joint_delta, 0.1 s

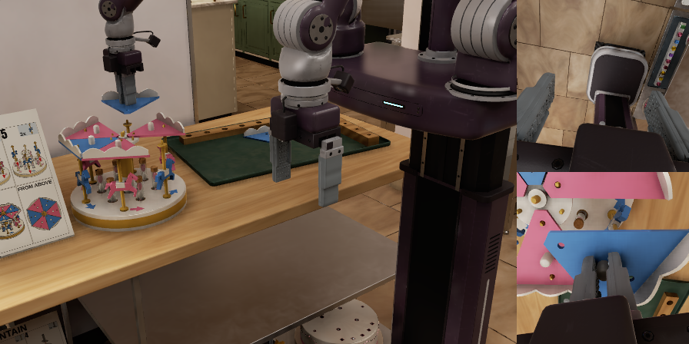R joints 52 49 20 61 -1 50 -63, 374 -594 1046, -1 0 -100, 20 -98 0, 13. L joints -3 17 30 95 0 38 3, 440 168 1107, 0 0 -100, 0 -100 0, 94. Torso joints 866. Base. Camera 944 770 1466, -53 -75 -40, -81 58 -2

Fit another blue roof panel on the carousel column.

R480538500476504481533494 L500498500502500500500500 B500500500
